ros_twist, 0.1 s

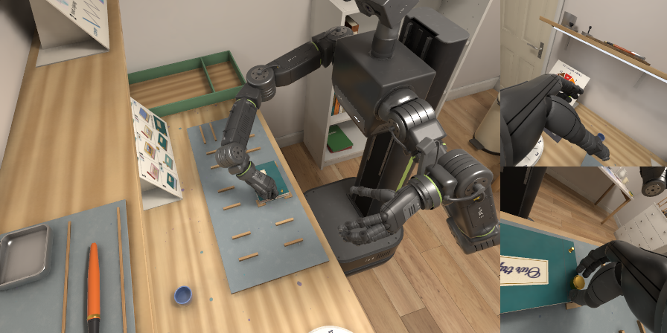R 463 121 45, 0 0 -100, -81 59 0, 27, tips 13 19 105, 20 59 106, 6 59 106, -8 33 55, -18 33 50. L 397 456 409, 72 -56 -41, -64 -76 -8, 81, tips 13 10 103, 18 -89 104, 3 -90 105, -11 -90 102, -24 -88 86. Base. Camera 637 735 946, -14 -63 -76, -95 30 -7

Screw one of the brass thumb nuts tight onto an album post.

right_twist: {linear: {x: 0.000, y: -0.006, z: 0.004}, angular: {x: 0.02, y: 0.04, z: 0.07}}
right_gripper: {position: 0.028}
right_thumb: {thumb_x: 0.000, thumb_y: 0.000, thumb_z: 0.000}
right_index: {index_x: 0.000, index_y: 0.000, index_z: 0.000}
right_middle: {middle_x: 0.000, middle_y: 0.000, middle_z: 0.000}
right_ring: {ring_x: 0.000, ring_y: 0.000, ring_z: 0.000}
right_little: {little_x: 0.000, little_y: 0.000, little_z: 0.000}
left_twist: {linear: {x: -0.002, y: -0.005, z: 0.002}, angular: {x: 0.00, y: 0.00, z: 0.00}}
left_gripper: {position: 0.081}
left_thumb: {thumb_x: 0.000, thumb_y: 0.000, thumb_z: 0.000}
left_index: {index_x: 0.000, index_y: 0.000, index_z: 0.000}
left_middle: {middle_x: 0.000, middle_y: 0.000, middle_z: 0.000}
left_ring: {ring_x: 0.000, ring_y: 0.000, ring_z: 0.000}
left_little: {little_x: 0.000, little_y: 0.000, little_z: 0.000}
cmd_vel: {linear: {x: 0.000, y: 0.000}, angular: {z: 0.00}}
